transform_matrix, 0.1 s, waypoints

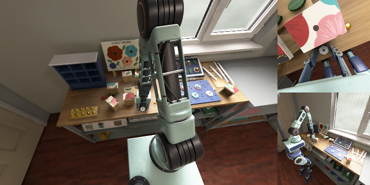R 354 44 24, 0 0 -100, -17 -98 0, 51. Base. Head -8 54. Camera -8 125 740, 58 -8 -81, -14 -99 0
matrix: 0.985 -0.175 0.001 0.354 -0.175 -0.985 -0.003 0.044 0.001 0.003 -1.000 0.024; gripper: 0.051
base: 0.000 0.000 0.000
head: -0.136 0.943

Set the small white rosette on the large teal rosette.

matrix: 0.985 -0.174 0.001 0.354 -0.174 -0.985 -0.003 0.044 0.001 0.003 -1.000 0.025; gripper: 0.031
head: -0.131 0.942
